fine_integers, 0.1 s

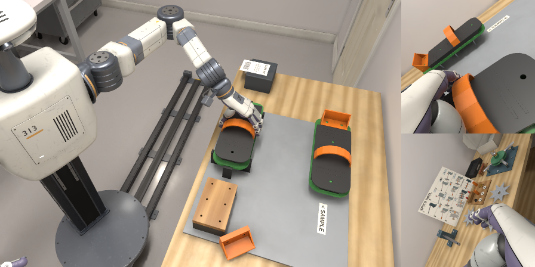R 484 -255 328, 64 74 -20, 69 -67 -29, 96, tips 15 -12 123, 21 106 124, 4 106 125, -13 107 122, -28 104 102. L 430 458 100, 6 -4 -100, -92 -40 -4, 96, tips 15 16 121, 21 -110 121, 4 -108 124, -12 -109 120, -28 -101 104. Base. Camera 788 -139 880, -43 48 -76, 75 66 -1
48436,-25534,32785,-19313,-5540,-13678,9600,1493,-1202,12307,2112,10564,12424,394,10633,12532,-1256,10668,12163,-2816,10436,10223,42974,45751,10011,-26250,17189,-1087,9600,1539,1585,12076,2134,-11041,12104,392,-10829,12433,-1231,-10886,12007,-2768,-10071,10422,0,0,0

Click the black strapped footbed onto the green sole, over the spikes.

48432,-25546,32773,-19312,-5538,-13676,9600,1492,-1200,12307,2112,10562,12425,393,10631,12533,-1256,10666,12164,-2816,10434,10224,42987,45740,9979,-26258,17192,-1158,9490,1327,734,12261,2091,-10543,12281,388,-10154,12534,-1215,-10502,12132,-2817,-10278,10335,-4,15,2
